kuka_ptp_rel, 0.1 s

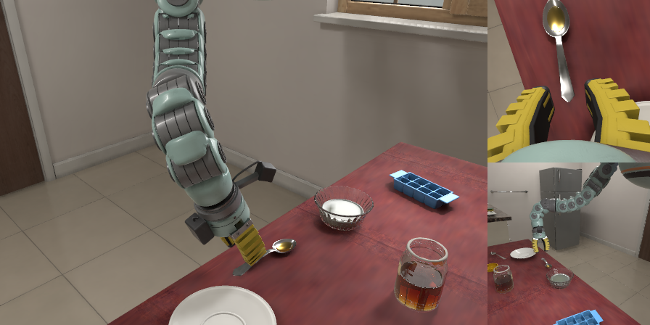R joints -50 12 0 14 21 -34 -118, 404 326 61, -39 7 -92, 16 99 0, 34. Torso joints 685. Camera 791 715 482, -63 -63 -45, -70 71 -1

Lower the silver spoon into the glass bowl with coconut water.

PTP_REL {A1 -0.29, A2 -0.39, A3 -0.22, A4 0.29, A5 -0.25, A6 0.06, A7 0.52}
GRIP(32.3)
